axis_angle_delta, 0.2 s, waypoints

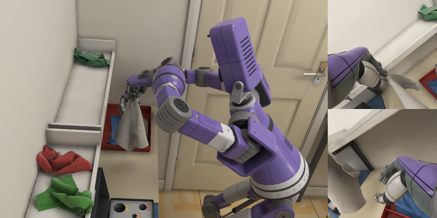R 574 -168 186, -34 81 -47, 92 38 0, 32, tips 15 23 124, 24 70 125, 6 70 125, -10 40 66. L 529 4 402, 21 1 -98, -97 -7 -21, 0, tips 15 -39 125, 25 -48 125, 3 -45 125, -10 -43 56. Base. Camera 242 1267 1305, 10 -80 -59, -98 -19 9

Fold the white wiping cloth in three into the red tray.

right gripper: 3.2; thumb: 0.1 -0.1 0.0; index: 0.0 0.0 0.0; middle: 0.0 0.0 0.0; ring: 0.0 0.0 -0.1
left thumb: 0.2 -2.0 -0.7; index: -0.4 0.8 -0.3; middle: 0.2 0.6 -0.4; ring: 0.0 0.1 0.1
base: 0.0 0.0 0.0
